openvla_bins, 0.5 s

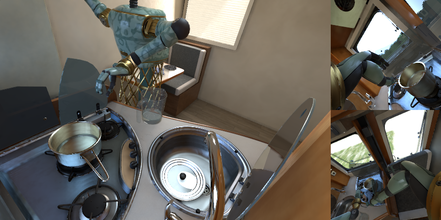R -346 -546 608, 49 85 -20, -85 42 -31, 81, tips 13 -10 103, 18 89 104, 3 90 105. L -217 -64 550, -34 94 -4, 22 12 97, 35, tips 13 -15 105, 18 -63 105, 3 -63 106. Camera 875, 12 -82 -56

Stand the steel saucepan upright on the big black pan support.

done
